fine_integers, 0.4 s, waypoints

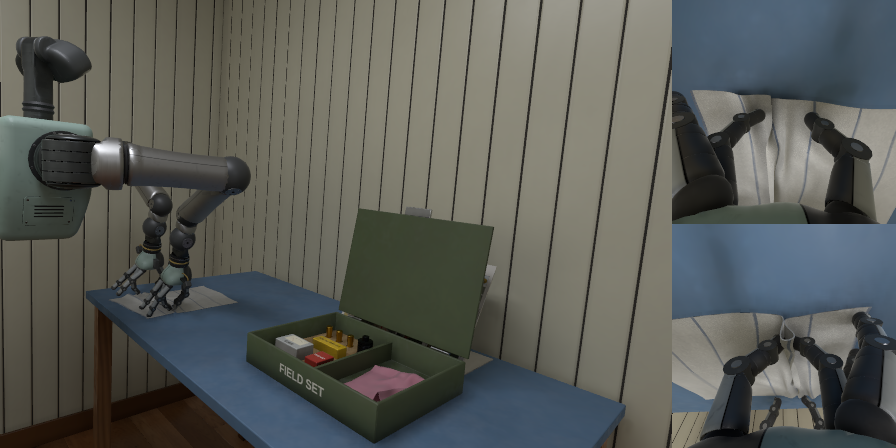R 420 34 819, 0 24 -97, -100 -1 0, 0, tips 0 -6 145, 23 81 143, 0 8 147, -23 87 141. L 414 230 829, 0 23 -97, 100 3 1, 45, tips 0 33 145, 23 -103 129, 0 -30 147, -23 -102 129. Base. Camera -180 -1280 1266, 70 70 -11, 71 -70 7
42006,3416,81913,-21038,20808,2553,0,0,-554,14526,2303,8084,14335,0,813,14692,-2303,8684,14144,41427,22972,82877,-20672,-21284,-2540,4536,0,3339,14509,2303,-10277,12907,0,-2967,14691,-2303,-10228,12885,0,0,0

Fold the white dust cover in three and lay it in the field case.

42022,3395,81639,-21694,20101,2613,0,0,2664,12327,2303,7772,14483,0,-3619,11187,-2303,8895,13988,40151,22799,81969,-19920,-21928,-2447,4179,0,3045,14480,2303,-10286,12891,0,-2867,14691,-2303,-10328,12885,-8,-19,0
